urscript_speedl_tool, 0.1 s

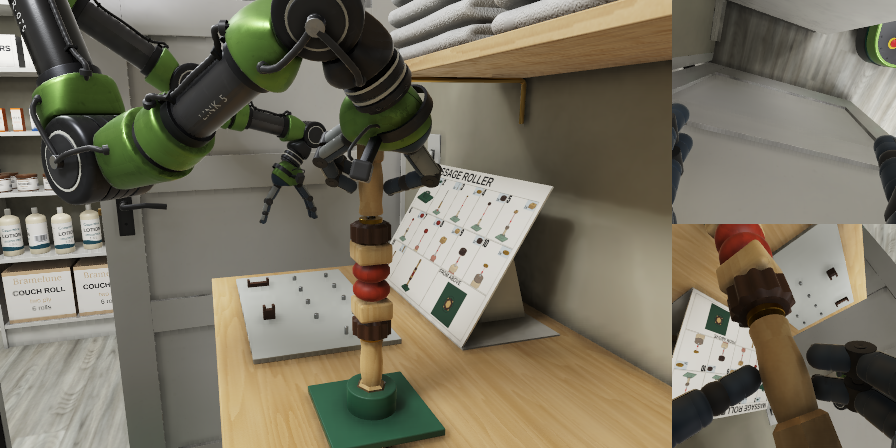R 40 83 566, -8 71 70, -96 -24 14, 29, tips 0 -23 129, 12 23 131, -12 23 131. L -136 271 1325, 0 100 0, -89 0 -46, 126, tips 0 75 145, 12 -74 147, -12 -74 147. Base. Camera 378, 0 22 98, 100 1 0

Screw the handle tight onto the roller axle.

speedl(in_tool([0.008, -0.009, 0.007, 0.18, -0.07, 0.19]), a=5) # right
rq_move(214) # right
set_thumb([0.000, 0.010, 0.000]) # right
set_index([0.000, -0.010, 0.000]) # right
set_middle([0.000, -0.010, 0.000]) # right
speedl(in_tool([0.000, 0.000, 0.000, 0.00, 0.00, 0.00]), a=5) # left
rq_move(0) # left
set_thumb([0.000, 0.000, 0.000]) # left
set_index([0.000, 0.000, 0.000]) # left
set_middle([0.000, 0.000, 0.000]) # left
set_base([0.000, 0.000, 0.00])
